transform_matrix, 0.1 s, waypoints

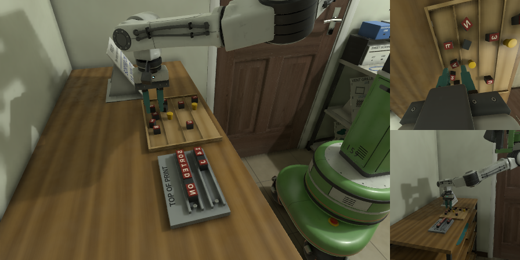R 875 17 58, 0 0 -100, -100 -9 0, 29. Base. Camera 863 634 412, -15 -79 -59, -98 18 0
matrix: 0.086 -0.996 -0.002 0.875 -0.996 -0.086 0.000 0.017 0.000 0.002 -1.000 0.058; gripper: 0.029
base: 0.000 0.000 0.000

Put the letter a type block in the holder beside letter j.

matrix: 0.095 -0.995 0.000 0.875 -0.995 -0.095 -0.002 0.017 0.002 0.000 -1.000 0.033
base: 0.001 0.001 0.000
